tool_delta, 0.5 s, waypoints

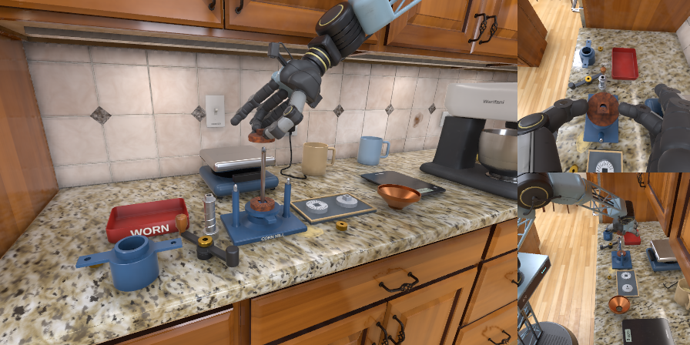R 6 90 547, -61 75 -25, -38 1 93, 46, tips 0 -36 161, 30 95 176, 0 33 161, -30 94 176. Camera 1234, 0 31 95, 100 -2 0

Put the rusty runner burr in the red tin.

R546493572500500500485t500523488i500501500m500465482r500500500
